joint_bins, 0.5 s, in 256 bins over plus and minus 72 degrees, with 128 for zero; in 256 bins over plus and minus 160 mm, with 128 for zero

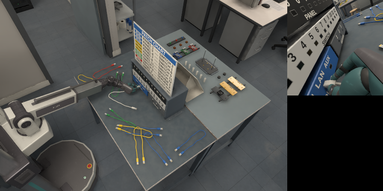R joints 7 74 182 -71 -46 168, 829 -228 62, 88 -22 -43, -29 -95 -11, 0, tips 13 40 121, 16 62 122, 6 33 78, -8 29 69, -16 30 60. Torso joints 704. Base. Camera 63 -990 1400, 44 40 -80, 67 -74 0

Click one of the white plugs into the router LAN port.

129 129 131 130 128 127 0 128 128 128 128 128 128 128 127 124 128 128 125 127 129 127 128 128 128 128
